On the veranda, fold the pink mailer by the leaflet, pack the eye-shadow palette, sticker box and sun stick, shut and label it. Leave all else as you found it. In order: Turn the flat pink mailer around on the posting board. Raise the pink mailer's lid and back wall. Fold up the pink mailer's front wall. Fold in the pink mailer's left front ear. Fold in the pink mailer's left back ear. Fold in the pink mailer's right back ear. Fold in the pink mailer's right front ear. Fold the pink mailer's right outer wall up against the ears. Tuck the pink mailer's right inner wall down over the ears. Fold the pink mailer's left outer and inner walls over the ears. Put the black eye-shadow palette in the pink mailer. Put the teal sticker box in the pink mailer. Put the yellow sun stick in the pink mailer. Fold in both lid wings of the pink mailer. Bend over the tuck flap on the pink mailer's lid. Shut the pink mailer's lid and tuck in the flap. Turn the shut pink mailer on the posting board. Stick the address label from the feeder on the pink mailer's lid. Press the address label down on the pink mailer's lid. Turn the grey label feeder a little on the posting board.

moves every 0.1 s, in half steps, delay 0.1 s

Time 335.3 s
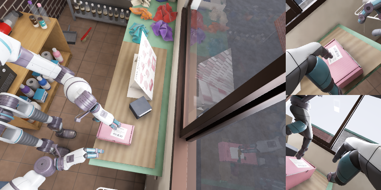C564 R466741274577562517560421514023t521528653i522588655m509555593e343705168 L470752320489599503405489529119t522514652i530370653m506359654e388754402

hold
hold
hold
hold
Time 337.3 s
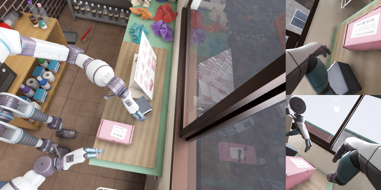C564 R465741274577562517560422514023t521528653i522588655m509555593e343705169 L518754348536590525443500582119t521531642i530353643m506352643e405732431

hold
hold
L507518504
L514534508
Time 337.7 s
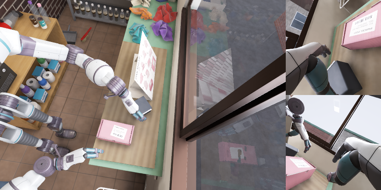C564 R465741274577562517560421514023t521528653i522588655m509555593e343705169 L518755348536590525443500582119t521531642i530353643m506352643e405732431

L516542512
L514538511
L513534510
L511532509
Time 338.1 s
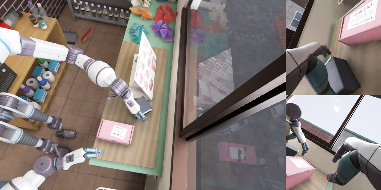C564 R465741274577562517560421514023t521528653i522588655m509555593e343705169 L521763351536590525443500582119t521531642i530353643m506352643e404733431

L512528507
L510526506t500498500i500502501m500502501
Lt500498501
Lt500495502i500504501
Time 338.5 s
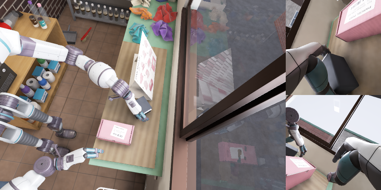C564 R465741274577562517560421514023t521528653i522588655m509555593e343705169 L523768352536590525443500582119t521530642i530355643m506354644e404734430

L498498499i500503501m500501500
Lt501495502m500501500
L498498499
L498498499i500500501
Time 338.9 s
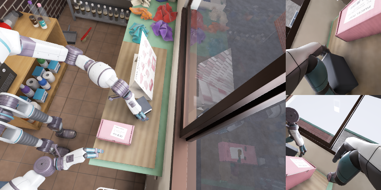C564 R465741274577562517560421514023t521528653i522588655m509555593e343705169 L523768352536590525443500582119t521526644i530358644m506355644e403734431

L498498499t500498501m500501501
L498498499i500501501
L498498499t500498501i500502501m500502501
L500496500t500497501i500503501m500502501
